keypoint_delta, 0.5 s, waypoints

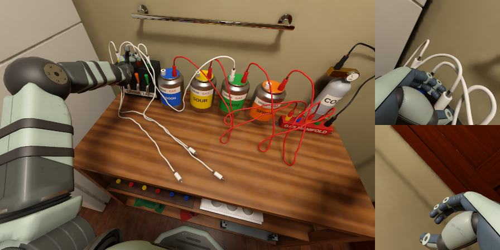R 643 284 226, 36 -15 92, 92 -9 -38, 26, tips 12 20 104, 20 59 105, 5 58 105, -8 34 55. L -236 350 701, 51 17 84, 86 -8 -51, 25, tips 12 -20 104, 20 -58 105, 5 -57 104, -8 -34 55. Base. Head 13 50. Camera 583, 0 77 64, 100 0 0

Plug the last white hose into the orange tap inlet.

R499499500497502502505501499t500500500i500500500r500500500 L499506499506480499498472505t501499501i500500500m499497501r500500500 B500500500 E499500
